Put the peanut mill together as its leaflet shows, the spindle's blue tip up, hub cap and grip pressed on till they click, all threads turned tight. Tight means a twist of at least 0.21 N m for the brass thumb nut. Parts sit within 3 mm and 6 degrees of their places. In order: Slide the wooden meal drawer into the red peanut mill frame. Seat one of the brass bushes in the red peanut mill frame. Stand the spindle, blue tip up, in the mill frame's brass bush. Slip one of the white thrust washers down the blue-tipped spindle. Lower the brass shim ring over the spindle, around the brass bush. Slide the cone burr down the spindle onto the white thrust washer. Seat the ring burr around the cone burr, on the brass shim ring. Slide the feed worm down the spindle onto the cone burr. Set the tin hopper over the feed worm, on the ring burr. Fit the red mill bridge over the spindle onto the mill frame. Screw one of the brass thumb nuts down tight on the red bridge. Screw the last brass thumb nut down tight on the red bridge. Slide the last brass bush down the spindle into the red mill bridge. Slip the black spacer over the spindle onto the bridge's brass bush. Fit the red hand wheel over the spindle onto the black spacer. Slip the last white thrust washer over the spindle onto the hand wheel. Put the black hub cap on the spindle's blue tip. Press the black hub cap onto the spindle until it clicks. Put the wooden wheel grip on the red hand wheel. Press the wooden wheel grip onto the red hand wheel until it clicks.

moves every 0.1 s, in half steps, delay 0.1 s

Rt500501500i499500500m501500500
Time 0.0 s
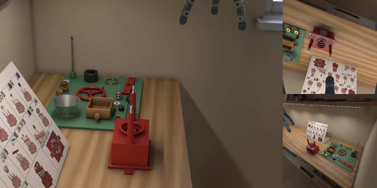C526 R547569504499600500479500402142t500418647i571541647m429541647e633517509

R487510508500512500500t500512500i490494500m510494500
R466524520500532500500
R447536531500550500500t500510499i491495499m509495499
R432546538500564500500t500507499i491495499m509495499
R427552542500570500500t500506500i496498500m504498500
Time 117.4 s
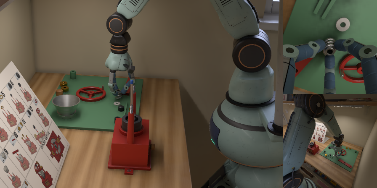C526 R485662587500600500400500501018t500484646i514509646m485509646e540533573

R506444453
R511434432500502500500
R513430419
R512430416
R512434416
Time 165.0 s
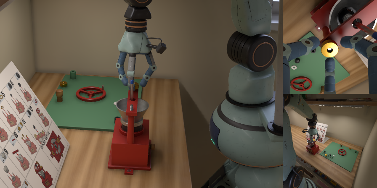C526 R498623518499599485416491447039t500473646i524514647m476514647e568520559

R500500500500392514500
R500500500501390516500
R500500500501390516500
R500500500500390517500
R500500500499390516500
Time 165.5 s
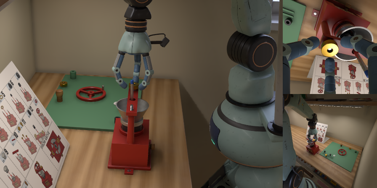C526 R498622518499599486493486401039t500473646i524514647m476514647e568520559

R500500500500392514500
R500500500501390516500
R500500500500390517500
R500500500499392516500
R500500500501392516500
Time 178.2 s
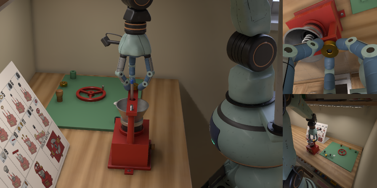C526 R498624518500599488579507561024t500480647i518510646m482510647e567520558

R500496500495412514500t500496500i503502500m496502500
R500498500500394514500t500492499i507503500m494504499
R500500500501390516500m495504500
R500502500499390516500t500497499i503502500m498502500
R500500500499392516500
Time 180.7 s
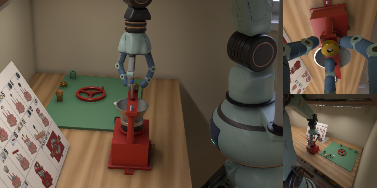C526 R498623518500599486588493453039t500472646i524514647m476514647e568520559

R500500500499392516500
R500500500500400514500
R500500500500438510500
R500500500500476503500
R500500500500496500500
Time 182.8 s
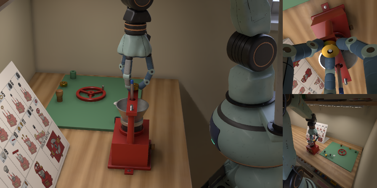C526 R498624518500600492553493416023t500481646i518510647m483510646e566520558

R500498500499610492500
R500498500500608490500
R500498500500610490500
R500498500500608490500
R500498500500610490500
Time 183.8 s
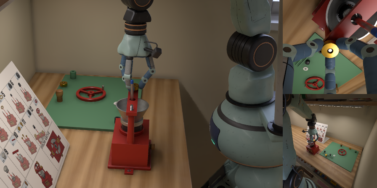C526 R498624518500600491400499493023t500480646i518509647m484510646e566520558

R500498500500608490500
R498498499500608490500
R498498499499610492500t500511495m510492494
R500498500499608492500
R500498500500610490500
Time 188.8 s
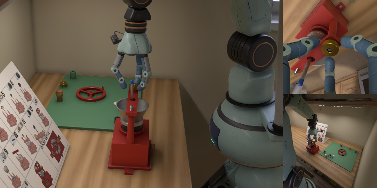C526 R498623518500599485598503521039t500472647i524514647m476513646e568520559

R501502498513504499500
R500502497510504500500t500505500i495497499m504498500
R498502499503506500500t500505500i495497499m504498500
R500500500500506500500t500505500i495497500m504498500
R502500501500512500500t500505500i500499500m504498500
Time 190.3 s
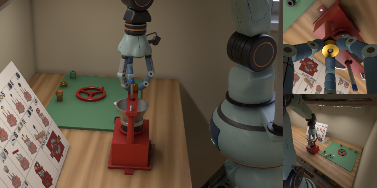C526 R498624518500600491510492401023t500481646i518510647m484511646e566520558

R501498498500606490500
R501498498500606490500i485493492m510491494
R500498500501606491500
R500498500501606491500
R500498500499606492500t500508497i487495494m508493496
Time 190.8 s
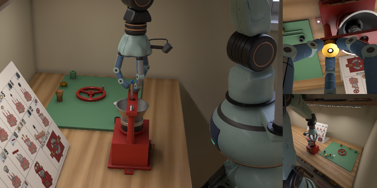C526 R498624518500600492428494431023t500481646i518510647m484510646e566520558

R500498500499604492500t500507497i488497495m506494497
R500498500499608492500
R500500500500608490500m505494497
R500500500500606490500
R498498499500600493500
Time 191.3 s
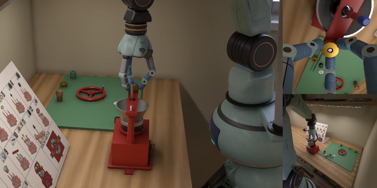C526 R498624518500600491406503534024t500480646i518510647m484510645e566520558

R500498500501560496500
R500500500500522497500t500510496i485499494m505489497
Rt500511495i484498493m506486495
Rm507484495
Rt500509496i489497495m507492496
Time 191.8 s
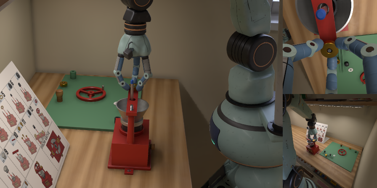C526 R498624517500600491424506565024t500480646i518507646m485513646e566520558

R502498501494500501500t500503499i496500499m502496499
R500496503489492502500t500499500i501501500m499501500
R500496503489466505500t500497500i502502500m497501500
R502498501494440508500t500495500i504503500m495502500
R500500500499426512500t500494500i505505500m493501501
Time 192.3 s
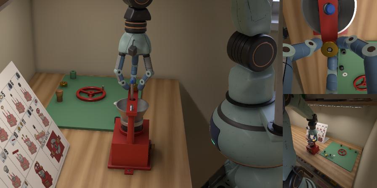C526 R498623518500599485411506544030t500476647i521509647m483515646e568520559

R500500500499424512500t500496500i504504500m495499501
R500500500500424510500i502503500m496498501
R500500500503430509500i500501500m498499500
R500502497517456504500
R501502496529484501500
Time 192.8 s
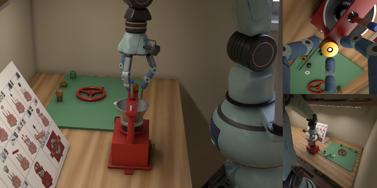C526 R498623518499599488401498486039t500473647i524513647m477514647e568520559

R499502494523498499500
hold
hold
hold
R500500500t500505500i495498500m504497500
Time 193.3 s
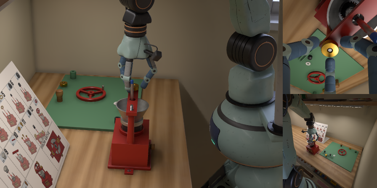C526 R498624518500600500401500483039t500473647i524513647m477514646e565521556

hold
Rt500505500i495498500m504497500
Rt500505500i495497500m504497500
Rt500505500i496497500m504498500
Rt500501500i499500500m504498500
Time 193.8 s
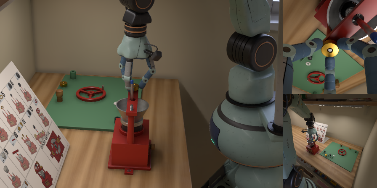C526 R498624517500600500401500483026t500479647i519511647m481511647e565521556

Rt500506497i492495496m507496497
Rt500518491i477487486m521488487
Rt500524487i471483480m527484481
Rt500522488i472484481
R500498500500506500500
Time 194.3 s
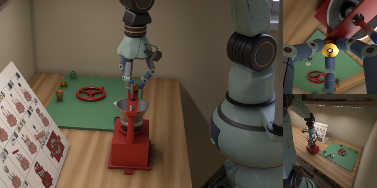C526 R498624517500600500401500483022t500481646i517510646m484510646e565521556

R500498500500532500500
R500498500500554500500
R500498500500540500500
Rt500523487i470485480m526482481
Rt500526485i466485476m528479478
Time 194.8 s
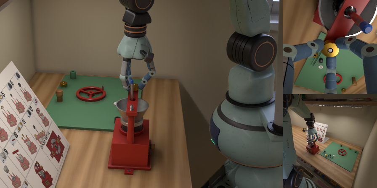C526 R498624518501600500401501510022t500481646i518508646m485511646e565521556

Rt500528483i463483472m530477474
R498498499500504500500t500530481i461483470m531477472
R500498500502518501500m531476472
R500498500502528501500
R500498500500520500500
R498498499499510502500t500529482i460486470m529474473
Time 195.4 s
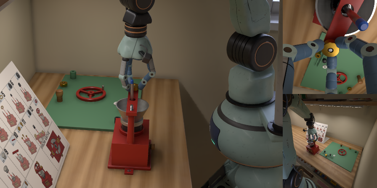C526 R498624518500600500403500522022t500481646i520506646m487513645e565521556

hold
R498498499500502500500i459487470m528473473
hold
R500498500500504500500t501529482i458488470m527472473
R500498500500512500500
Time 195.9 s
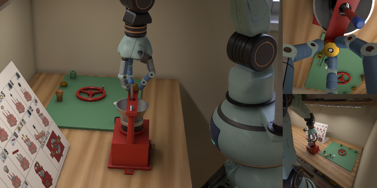C526 R498624518500600500403500524022t500481646i519506646m487513645e565521556

R500498500500518500500t501529482i458489470m527471473
R500498500502514501500
R500498503t501529482i458490470m527469472
hold
Rt501530481i458492470m527467471
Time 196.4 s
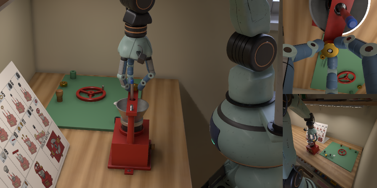C526 R498624517500600500405500532022t500481646i518505646m486513646e565521556

R500498503500504500500t501530481
R500498503500512500500t501530481m526467471
R500498503500518500500t501530482i458493471m526466471
R500498503500514500500t501530481
Rt501530481i458494470m526465470
Rt501530481i458495471
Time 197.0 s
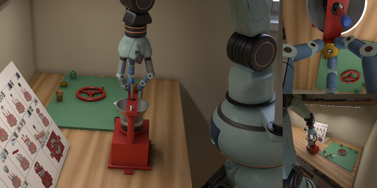C526 R498624517500600500408500540022t500481646i518505646m486513646e565521556

Rt502530481m525464470
R500498503500504500500t502530481i457496471
R500498503500512500500t502530481i457497471m525463469
R500498503500520500500t502530481
R500498503500516500500t502530481m525462469
R498498499500508500500t501531481i479479481m529476473
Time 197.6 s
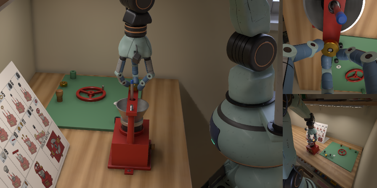C526 R499624518501600500412501547017t500484645i489514633m489489637e565521556

R492498501t500528483i504483501m526503487
Ri505485502
Rt500529482i499486497m528502486
Rt500532480i491485490m530499482
Rt500533479i489484488m532498480
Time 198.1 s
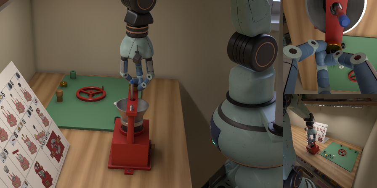C526 R499624517501600500413500549011t500486646i489503633m491488638e565521556

Rt500533479i488486488m531497479
Rt500521488i498492495m523501487
Rt500500496i518504507m503513500
Rt500485498i535513511m485523506
Rt500483498i534514510m481524507
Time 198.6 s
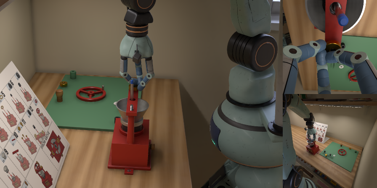C526 R499623517501600500413501549008t500484647i495503637m491489639e565521556

Rt500484500i534515510m479527508
Rt500494501i532513509m488519504
Rt500500501i532514509m497507501
Rt500502500i532515508m502500500
Ri532515508
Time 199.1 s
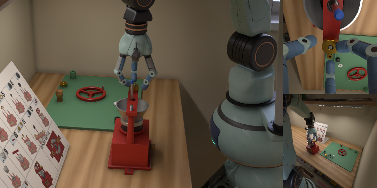C526 R498623518500600500413500549051t500469647i533518647m472517647e565521556

Ri501501501
Ri487494499
Ri484493498
R500500500497500500500t500503500i494498498m503498500
R500498503483498500500i494497499
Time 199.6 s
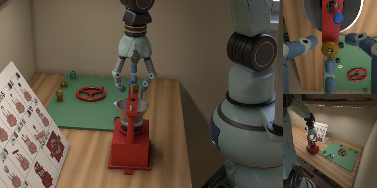C526 R498624518500600500413500549047t500470646i530517647m473516647e565521556

R501498506472490502500i495497500
R501498506479462505500i496498500
R502498501492430509500t500501499m503498499
R500500497499414512500t500500501i499499500m500499500
R500500497502418511500t500500501i499499500
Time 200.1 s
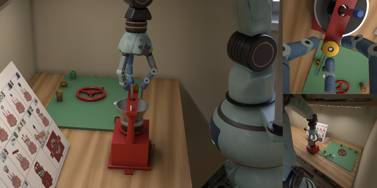C526 R498623518499599485401502514039t500473646i525514647m477513646e568520559

R501502498517450504500m499501500
R500502497529482501500
R498502496522498500500
hold
hold
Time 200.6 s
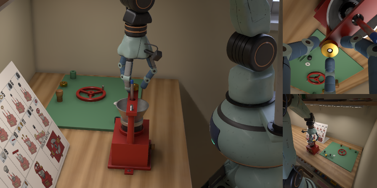C526 R498624517500600500401500483039t500473647i524514647m476514646e565521556

hold
Rt500506499i496498500m504498500
hold
Rt500506500i496498500m504498500
Rt500505500i496498500m504497500
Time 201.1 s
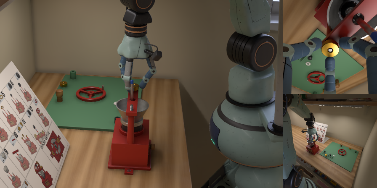C526 R498624518500600500401500483031t500478646i521512647m479512646e565521556

Rt500505500i496498500m504497500
Rt500499500i498499500m504497500
Rt500502500m501500500
Rt500513494i485491492m514492492
Rt500525487i472484482m527485482
Ri472484482m526485482
R500500500500504500500
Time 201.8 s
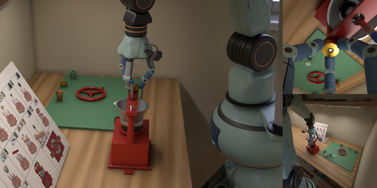C526 R498624518500600500401500483022t500482646i517511646m483509646e565521556

R500498500500530500500i474484483
R500498500500554500500
R498498499500540500500i473485482
Rt500525486i468486479m526480481
Rt500528483i464486475m527477477
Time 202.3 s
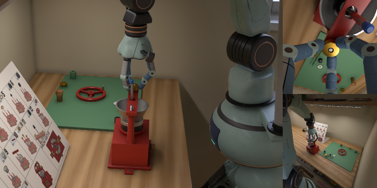C526 R498624518500600500401500511022t500482646i520507646m486512645e565521556

Rt500530480i461485471m530475473
R498498499500504500500
R500498500500516500500t500530481m529475473
R500498500502526501500m529474473
R500498500502520501500i460486471m528473473
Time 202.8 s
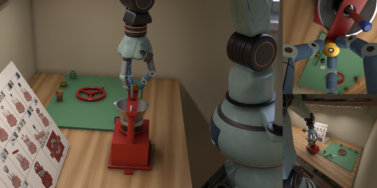C526 R498624518500600500402500518022t500482646i520506646m487513645e565521556

R500498497500510500500
Ri458489471m526471474
hold
R500498497500504500500i458490471m525470474
R500498500500516500500
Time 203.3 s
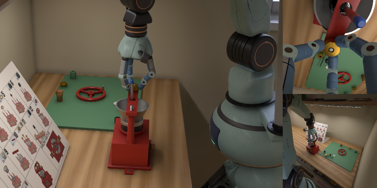C526 R499624518500600500403500524022t500482646i521505646m488513645e565521556

R500498500500528500500t501529481i457491470m525468473
R501498498500522500500
R500498500500510500500t501529481i456492470m524467473
Rt501529482i456493470
Rt501529482m523466473
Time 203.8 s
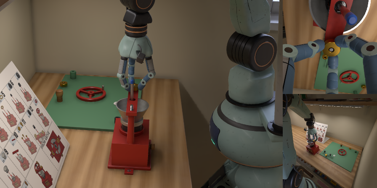C526 R499624518501600500407501536022t500482646i521505646m488513645e565521556

Rt502529482i455494470
Rt502529481m523465472
Rt502529481i455494470
R500496500t502529482i455494470m523465472
Rt502529482i455495470m523465472
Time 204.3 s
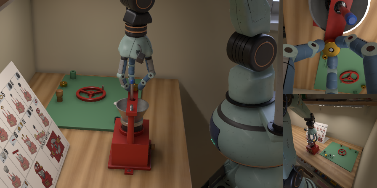C526 R499624518500600500407501536022t500482646i520506646m487513645e565521556

Rt502529481m523464471
Rt502529481
Rt502529481i455495469m523464471
R500496500502508501500t502529481
R500496500502516501500t502530481i455495469m523464471
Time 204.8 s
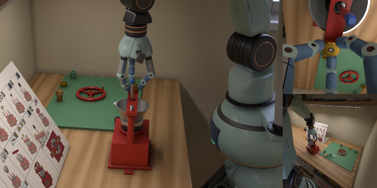C526 R498624518500600500407500536022t500482646i519508646m486511645e565521556

R502496501500518500500t502530481
Rt502530481i455495469
Rt502529481
R497498508t500526483i465479471m525503486
hold
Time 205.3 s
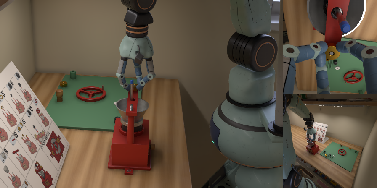C526 R499624515500600500410500543013t500488643i510513645m490488636e565521556

Rt500512494i484488490m513500494
Rt500499501i501504502m499497500
Rt500496501i503506502m498498500
Rt500494500i504507501m496499499
Rt500486501i509509500m489509503
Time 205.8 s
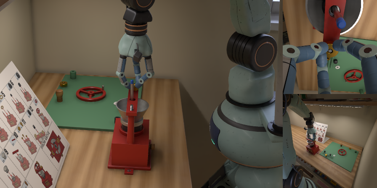C526 R498622517500600499410500544013t500488643i515507645m489490638e566521556

Rt500481504i510511501m488516507
Rt500480504i510511501m488517508
Rt500493502i506504501m493514505
Rt500500501i502499501m496511503
Rt500503500i499497500
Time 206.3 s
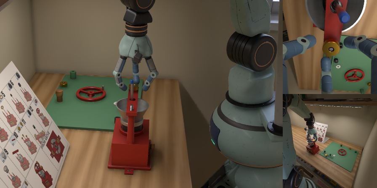C526 R499623518500600500410500544045t500466646i527519646m475507645e565521556

Ri499497500m499505501
hold
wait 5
R500502500
hold
hold
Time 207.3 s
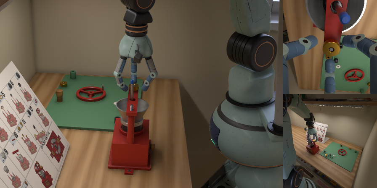C526 R499624518500600500410500544045t500469646i527515646m474515646e565521556

hold
R497474505500496500500t500502499i497499499m503498499
R487454515500492500500t500507498i491495497m509495497
R471468541500480500500t500503499i496498499m504498499
R454492566500470500500t500498501i502501501m497502501
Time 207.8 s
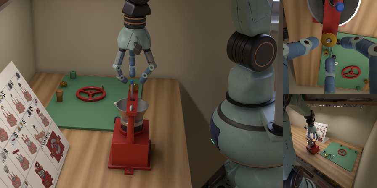C526 R497618520500600500408500540035t500473645i522513645m479512645e567520557

R444506578500466500500
R442514577500464500500
R445518576500464500500
R445522576502464501500
R445522576502464501500
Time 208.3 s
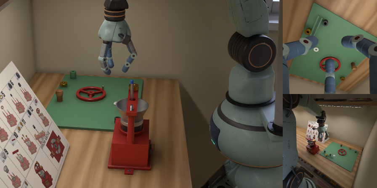C526 R482620541500600499400501508043t500470646i525515646m474515646e560522559

R445522576500464500500
R446524574500464500500
R445526576502464501500
R445528576500464503500
R446528574500464503500
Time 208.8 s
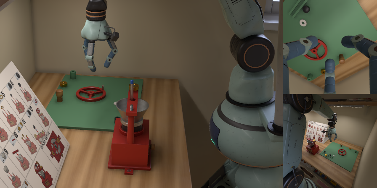C526 R467627562501600500403501474043t500470646i526515646m474515646e547528563

R447528573502464501500
R447528573502464501500
R446530574502464501500
R447530573500466500500
R446534574500464500500
